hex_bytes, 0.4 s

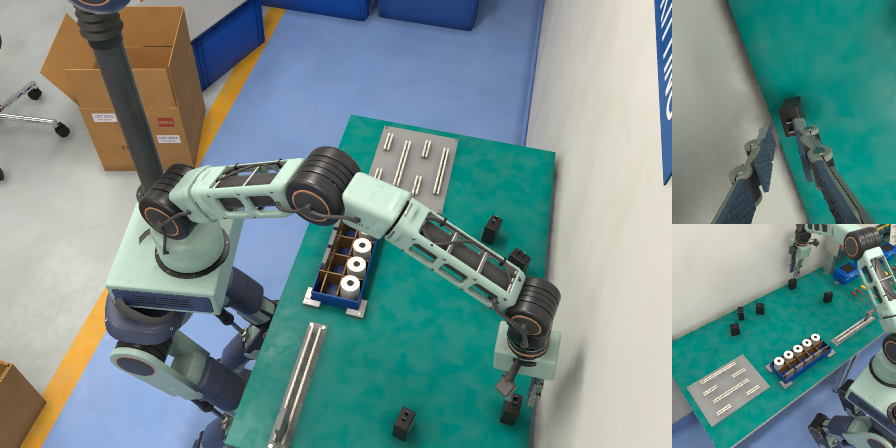R 325 1087 473, 15 99 -4, -94 16 32, 24. Base. Camera 2000, 0 79 62, 100 0 0

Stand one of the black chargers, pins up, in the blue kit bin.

7E184A8DA77780E834D73800800800
